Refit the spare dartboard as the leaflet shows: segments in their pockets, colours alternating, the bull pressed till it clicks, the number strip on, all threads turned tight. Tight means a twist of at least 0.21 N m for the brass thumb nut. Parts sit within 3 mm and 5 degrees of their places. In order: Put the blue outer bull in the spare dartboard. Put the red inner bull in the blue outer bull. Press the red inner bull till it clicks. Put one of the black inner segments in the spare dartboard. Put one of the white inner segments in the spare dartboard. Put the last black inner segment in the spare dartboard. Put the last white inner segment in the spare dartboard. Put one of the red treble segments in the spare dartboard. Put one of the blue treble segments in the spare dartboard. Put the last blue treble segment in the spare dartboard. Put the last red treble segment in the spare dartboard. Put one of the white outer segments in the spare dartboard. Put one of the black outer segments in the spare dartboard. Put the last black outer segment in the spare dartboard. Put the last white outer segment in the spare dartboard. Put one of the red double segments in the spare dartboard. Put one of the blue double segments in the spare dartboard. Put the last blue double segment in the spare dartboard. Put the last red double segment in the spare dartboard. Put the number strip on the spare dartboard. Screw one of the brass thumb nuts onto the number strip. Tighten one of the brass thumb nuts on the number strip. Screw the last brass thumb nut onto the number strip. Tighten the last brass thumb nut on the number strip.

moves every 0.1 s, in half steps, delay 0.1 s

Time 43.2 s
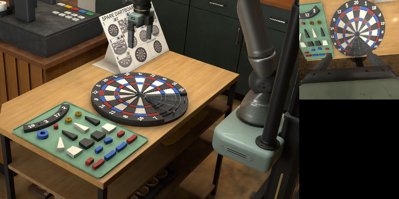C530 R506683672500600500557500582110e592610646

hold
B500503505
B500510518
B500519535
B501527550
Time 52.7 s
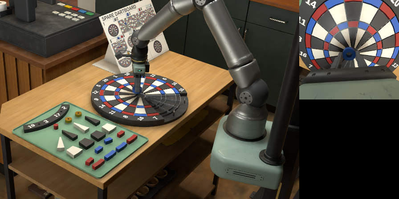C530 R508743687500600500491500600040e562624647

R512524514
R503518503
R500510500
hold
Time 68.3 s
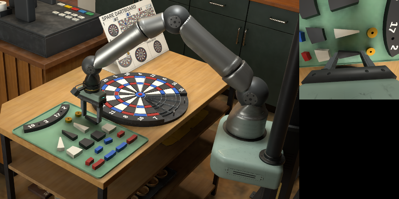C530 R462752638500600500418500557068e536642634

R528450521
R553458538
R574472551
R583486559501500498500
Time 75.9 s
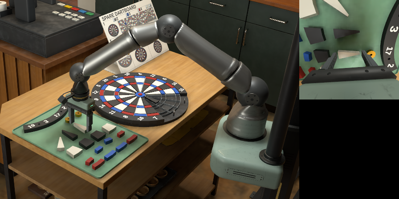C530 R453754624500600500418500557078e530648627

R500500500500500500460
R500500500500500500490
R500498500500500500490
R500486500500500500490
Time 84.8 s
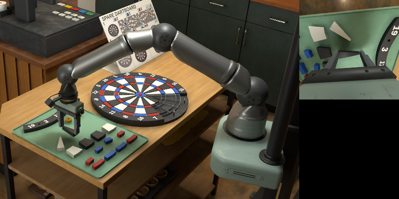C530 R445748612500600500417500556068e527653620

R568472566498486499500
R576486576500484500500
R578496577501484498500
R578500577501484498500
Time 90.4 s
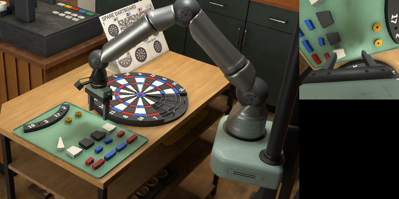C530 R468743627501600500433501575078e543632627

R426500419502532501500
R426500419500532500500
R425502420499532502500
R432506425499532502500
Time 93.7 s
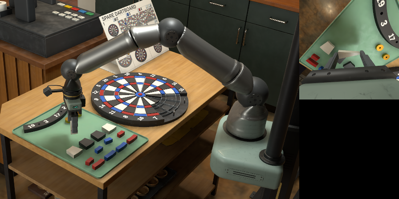C530 R450742608499600500466500594068e531646612

R576500578501474498500
R574500577498476499500
R574500577498476499500
R576498578501474498500
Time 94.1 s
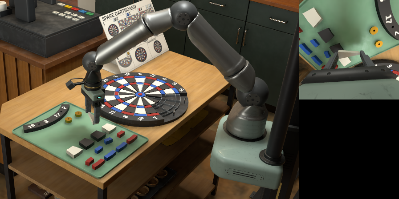C530 R467742625500600500448500585068e541634622

R576498578501474498500
R574500577500476500500
R576500578500476500500
R576500578501474498500
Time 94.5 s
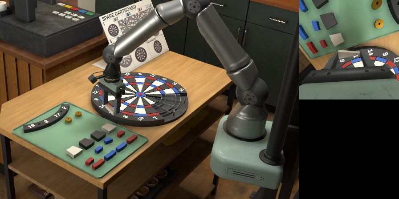C530 R483742642500600500432500574068e551626632

R575500580501474498500
R574500577500476500500
R574498577500476500500
R575498580500476500500
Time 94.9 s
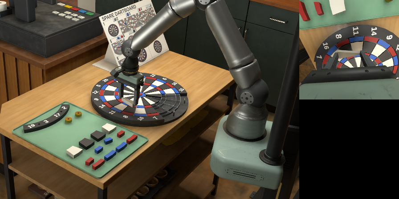C530 R500742659500600500419500559068e562621640

R575500580500474500500
R572500576501474498500
R567502567501476498500
R556504556500476500500
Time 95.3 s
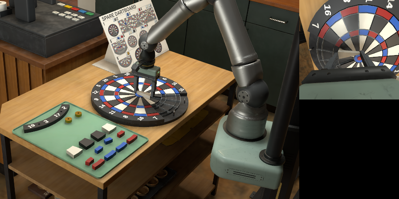C530 R516742676500600500409500542068e572618647

R540514543500480500500
R526524531500484500500
R513524514
R503518503
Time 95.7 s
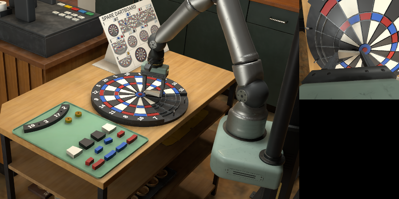C530 R524745685500600500404500529068e577619653

R500510500
hold
hold
hold
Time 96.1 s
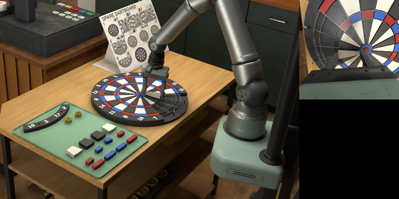C530 R524747685500600500404500529068e576620654

R499508497500498500500
R499514497
R500514500
R500512500
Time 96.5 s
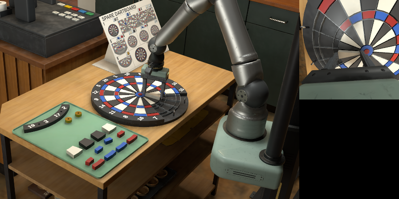C530 R524749685500600500404500528068e575621655

R500510500
R500506500
R500502500
hold
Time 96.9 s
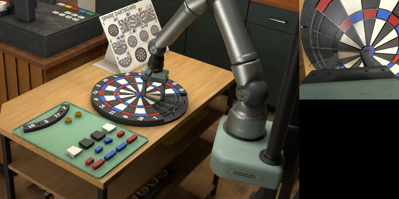C530 R524751685500600500404500528068e574622656

hold
R500500500500500500510
R500500500500500500506
hold
hold
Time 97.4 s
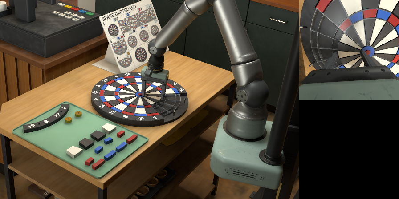C530 R524751685500600500404500528074e574622656

R501492498
R499478497
R494468484500502500460
R483466464500504500460
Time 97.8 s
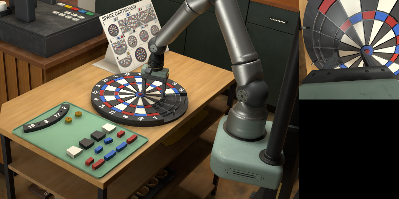C530 R524747684500600500404500529059e575621655

R471472440500506500481
R463486419500510500500
R458496409500512500500
R457500406500512500500
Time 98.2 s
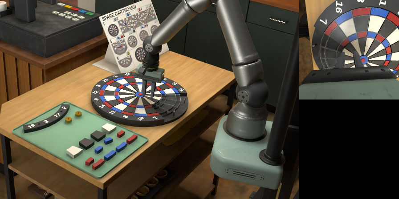C530 R517743669500600500406500534025e574617647

R457500406500512500500
R455500405500512500500
R455500405498512499500
R455500405498510499500
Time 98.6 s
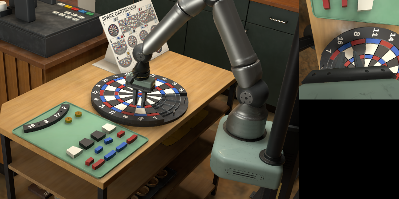C530 R508743649500600501410500543025e568617638

R457500406500510500500
R457502406500512500500
R459506413500512500500
R465514424500512500500
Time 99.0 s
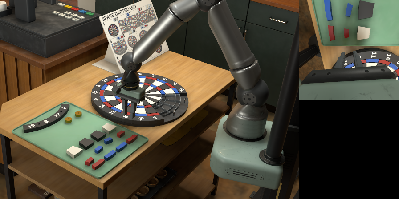C530 R498743628501600500414500551025e561618629

R475524442500510500500
R483532463499508502500
R491532481499506502500
R496524494
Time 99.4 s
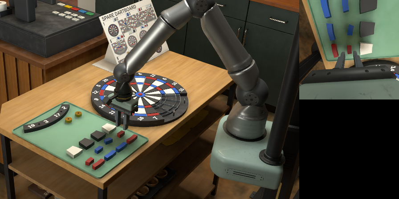C530 R493749617500600501418500557025e554622624

R500514500
hold
hold
hold
R500508500498498499500
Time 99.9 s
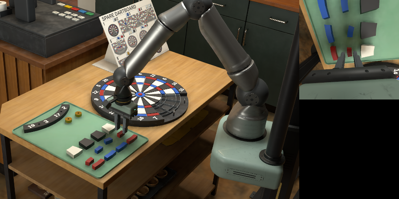C530 R493751616500600500418500557025e552624623

R499514502
R499514502500498500500
R500510500
R500506500
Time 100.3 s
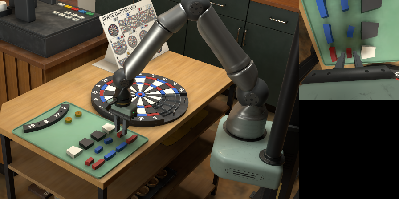C530 R493754617500600500417500556025e550625624

R500504500
hold
R500500500500500500475
hold
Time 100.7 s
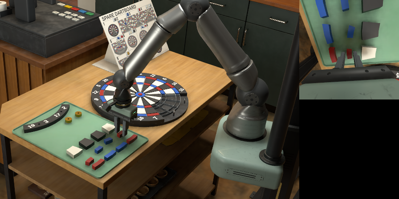C530 R493755617500600500417500556025e550626624

hold
hold
R500494500
R500480500
R504464506
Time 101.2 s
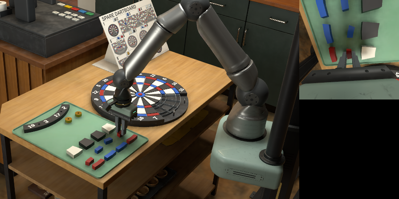C530 R493753617500600500417500556015e550625624

R512452518
R526452537
R541464561
R550478576
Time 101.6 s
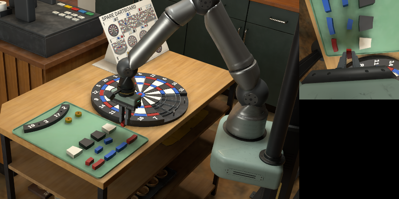C530 R497744623500600500417500556015e558620625

R554490582
R554498582
R556500582
R556500582
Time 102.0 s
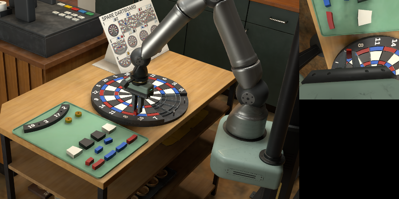C530 R507742638500600500417500556015e567616632

R556500582
R554500582
R556500582
R552500578501502498500
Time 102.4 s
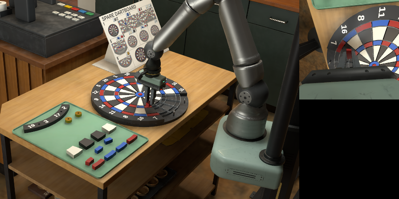C530 R521742659500600500417500556015e575614638

R547502570
R536510552
R525520534
R513524521
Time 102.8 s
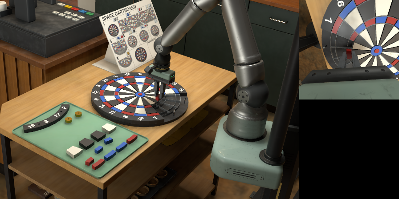C530 R531743672501600500418501557015e579614643

R505520509
R502514501
R500506500
hold
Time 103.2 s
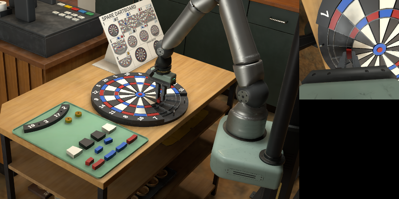C530 R532747674501600500418501557015e578616646

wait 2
R500506500
R500512500
R500514500
R501512498e489504500
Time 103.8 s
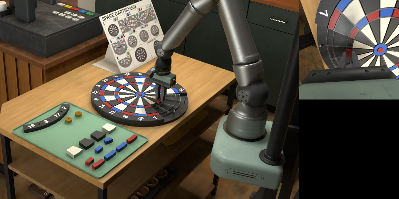C530 R532748674501600500418501557015e577616647

R498508499e492502499
R498506499e496502500
Re497502501
hold
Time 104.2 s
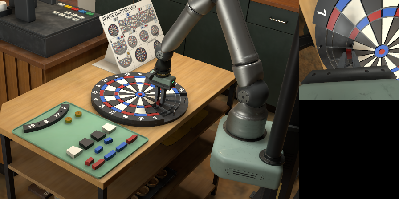C530 R532750674501600500418501557015e575617647

hold
R500500500499500502510
R500500500499500502506
hold
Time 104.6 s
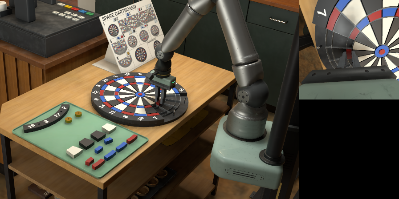C530 R532751674500600500418500557015e575617647

hold
R500492500
R499480497
R490470487500502500504
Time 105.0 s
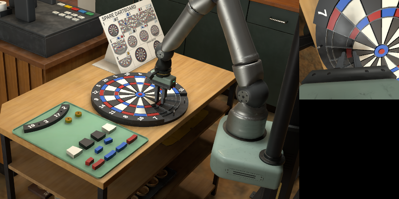C530 R532749674500600500418500557021e576617647

R476466468
R462472447501504498500
R448484428500508500500
R441494419500508500500
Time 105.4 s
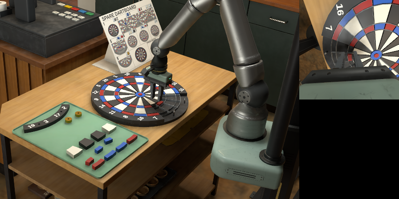C530 R525743665500600500419500559025e577614641

R440498416500508500500
R440500416500508500500
R440502416500506500500
R440502416500506500500
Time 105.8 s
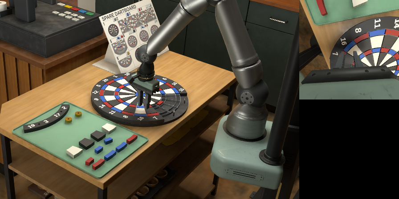C530 R512743647501600500423500564025e570615634

R440500416500508500500
R440500416499508502500
R438500415499508502500
R438500415500508500500
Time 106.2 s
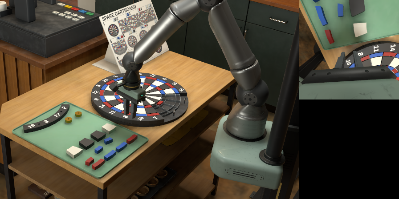C530 R499743628500600500427500568025e562618627

R440500416500508500500
R446506423497508501500
R453514432499508502500
R463524449500506500500
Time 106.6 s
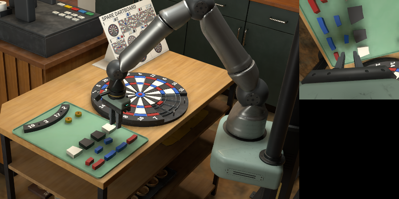C530 R486744611500600500432500573025e553623620

R475532466500504500500
R487532484499504502500
R494524493
R498514499
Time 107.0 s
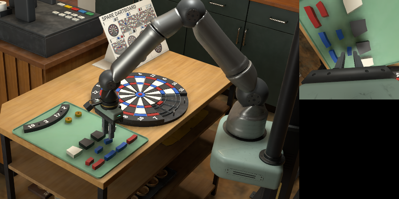C530 R481750604500600500434500575025e546628615

hold
hold
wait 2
R501508503500502500500
R501514503500506500500
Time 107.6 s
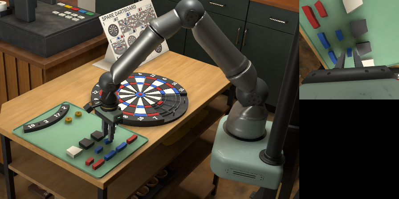C530 R481751604500600500434500575025e545629615

R501514503
R500510500
R500508500
hold
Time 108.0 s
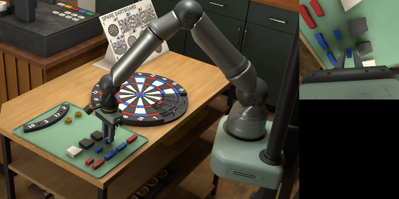C530 R481754604500600500436500577025e544630615

R500502500
R500500500500500500475
R500500500
hold
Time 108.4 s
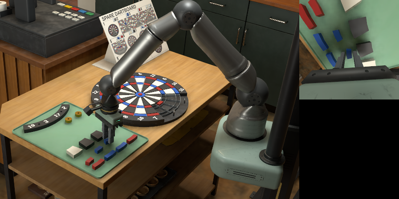C530 R481754604500600500436500577021e543631615

hold
R500498500
R500486500
R501470503
R511454515
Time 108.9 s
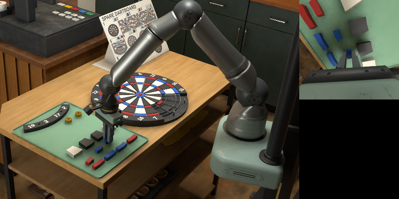C530 R481753604500600500436500577015e544630615

R524448532
R541458557
R553472579501502498500
R560486589
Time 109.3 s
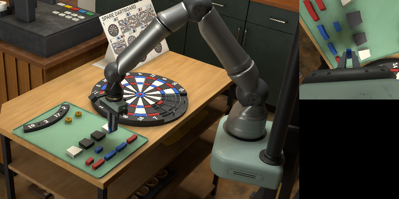C530 R487743611499600500436500577015e553623619

R562496589500502500500
R563500592
R563500592501502498500
R564500590
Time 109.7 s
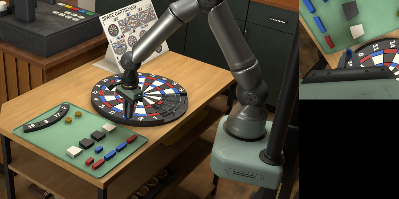C530 R500742631499600500437500578015e563617627

R562500589500502500500
R564500590
R562500589500502500500
R555502580
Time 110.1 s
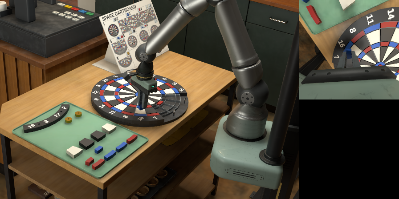C530 R514742651500600500438500579015e571614634

R547504568
R535514550501502498500
R523522534
R510524517
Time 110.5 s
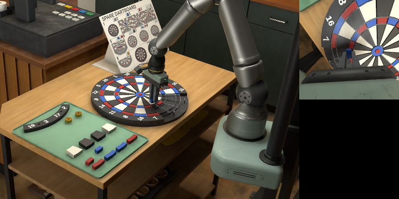C530 R525743666500600500439500579015e575614639

R503520503
R500510500
hold
R500500500
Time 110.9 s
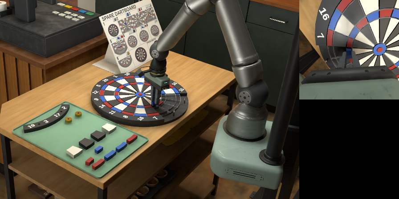C530 R526747668501600500439500580015e573616642

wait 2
R500506500
R500512500
R500514500
R500512500
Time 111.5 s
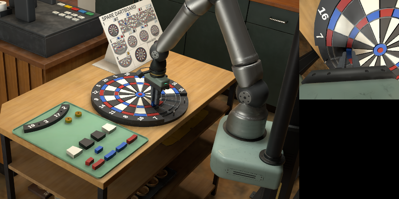C530 R526749668500600500439500580015e572616642

R500508500
R500506500
hold
hold
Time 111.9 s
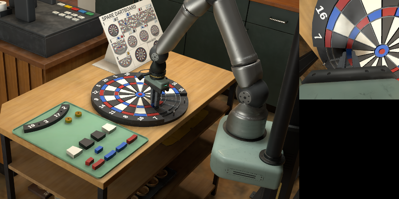C530 R526751668500600500439500580015e571617643

R500500500
hold
R500500500500500500510
R500500500500500500506
hold
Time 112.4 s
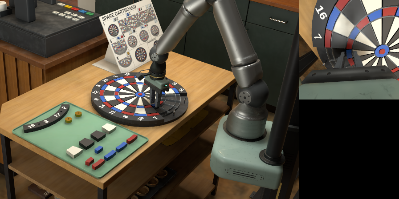C530 R526751668500600500439500580025e571617643

hold
R500498500
R498486499
R496474494500500500504
